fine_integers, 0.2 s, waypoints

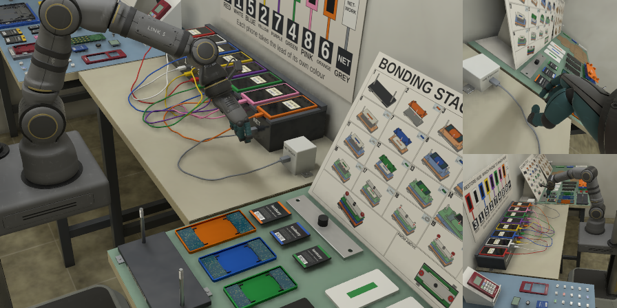R 458 -254 114, 23 6 -97, -1 -100 -7, 11, tips 14 23 91, 14 56 92, 5 37 62. Base. Camera -120 -1254 802, 41 74 -54, 88 -47 2
45815,-25392,11440,-30561,206,-3537,1065,1427,2307,9060,1431,5612,9171,549,3653,6195,0,0,0

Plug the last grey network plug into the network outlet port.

41273,-22207,14575,-30836,-1845,-3308,1066,1431,2312,9069,1371,5653,9152,549,3657,6210,3,-2,1
